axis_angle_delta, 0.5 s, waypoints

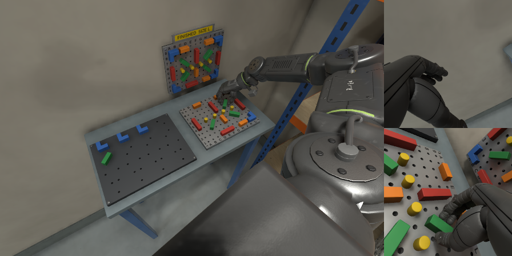R 464 -511 915, 0 0 -100, 82 57 0, 18, tips 11 24 104, 20 53 106, 5 54 105, -8 36 47, -19 35 42. L 460 219 1209, 0 0 -100, -100 0 0, 81, tips 13 10 103, 18 -89 104, 3 -90 105, -11 -90 102, -24 -88 86. Base. Head -38 53. Camera 111 -48 1480, 47 -37 -80, -62 -78 0

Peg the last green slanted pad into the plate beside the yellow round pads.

right position: 0.3 2.2 2.8; gripper: 3.0; thumb: 0.1 -0.6 0.0; index: 0.0 0.8 0.0; middle: 0.0 0.6 0.0; ring: 0.0 -0.3 0.7; little: 0.1 -0.1 0.6
left position: 0.0 0.1 0.0
base: 0.0 0.0 0.0
